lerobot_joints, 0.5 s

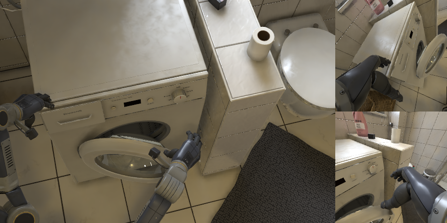R joints 41 33 -33 83 34 -55 23, 641 -268 830, 36 46 -81, 91 -37 19, 84, tips 15 -2 125, 21 96 126, 4 98 125, -12 96 122, -28 95 107. L joints -61 53 62 120 -41 -98 -30, 456 141 906, 0 0 -100, -100 0 0, 96, tips 15 12 123, 21 -106 124, 4 -106 125, -13 -107 122, -28 -104 102. Torso joints 488. Camera 143 -458 2242, 37 18 -91, 51 -86 4
{"right_j1.pos": 40.8, "right_j2.pos": 32.6, "right_j3.pos": -33.4, "right_j4.pos": 83.4, "right_j5.pos": 34.1, "right_j6.pos": -54.6, "right_j7.pos": 23.5, "right_grip.pos": 88, "right_thumb_x.pos": 15.2, "right_thumb_y.pos": -1.8, "right_thumb_z.pos": 124.7, "right_index_x.pos": 21.0, "right_index_y.pos": 96.2, "right_index_z.pos": 125.8, "right_middle_x.pos": 4.3, "right_middle_y.pos": 98.3, "right_middle_z.pos": 125.3, "right_ring_x.pos": -12.4, "right_ring_y.pos": 95.7, "right_ring_z.pos": 121.6, "right_little_x.pos": -27.7, "right_little_y.pos": 95.5, "right_little_z.pos": 106.8, "left_j1.pos": -61.1, "left_j2.pos": 52.6, "left_j3.pos": 61.6, "left_j4.pos": 119.8, "left_j5.pos": -41.3, "left_j6.pos": -98.1, "left_j7.pos": -30.1, "left_grip.pos": 100, "left_thumb_x.pos": 15.0, "left_thumb_y.pos": 12.0, "left_thumb_z.pos": 123.1, "left_index_x.pos": 21.1, "left_index_y.pos": -105.7, "left_index_z.pos": 124.2, "left_middle_x.pos": 4.0, "left_middle_y.pos": -106.2, "left_middle_z.pos": 125.3, "left_ring_x.pos": -12.5, "left_ring_y.pos": -106.9, "left_ring_z.pos": 121.5, "left_little_x.pos": -28.1, "left_little_y.pos": -104.4, "left_little_z.pos": 102.2, "t1.pos": 487.5}

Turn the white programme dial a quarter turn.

{"right_j1.pos": 22.7, "right_j2.pos": 37.6, "right_j3.pos": -27.1, "right_j4.pos": 53.4, "right_j5.pos": 42.6, "right_j6.pos": -16.2, "right_j7.pos": 34.1, "right_grip.pos": 72, "right_thumb_x.pos": 15.3, "right_thumb_y.pos": 5.9, "right_thumb_z.pos": 124.6, "right_index_x.pos": 20.9, "right_index_y.pos": 89.6, "right_index_z.pos": 125.8, "right_middle_x.pos": 4.3, "right_middle_y.pos": 88.5, "right_middle_z.pos": 125.2, "right_ring_x.pos": -12.3, "right_ring_y.pos": 86.6, "right_ring_z.pos": 121.6, "right_little_x.pos": -27.8, "right_little_y.pos": 88.8, "right_little_z.pos": 108.9, "left_j1.pos": -61.1, "left_j2.pos": 52.6, "left_j3.pos": 61.7, "left_j4.pos": 119.9, "left_j5.pos": -41.3, "left_j6.pos": -98.2, "left_j7.pos": -30.1, "left_grip.pos": 100, "left_thumb_x.pos": 15.0, "left_thumb_y.pos": 12.0, "left_thumb_z.pos": 123.1, "left_index_x.pos": 21.1, "left_index_y.pos": -105.7, "left_index_z.pos": 124.2, "left_middle_x.pos": 4.0, "left_middle_y.pos": -106.2, "left_middle_z.pos": 125.3, "left_ring_x.pos": -12.5, "left_ring_y.pos": -106.9, "left_ring_z.pos": 121.5, "left_little_x.pos": -28.1, "left_little_y.pos": -104.4, "left_little_z.pos": 102.2, "t1.pos": 487.5}
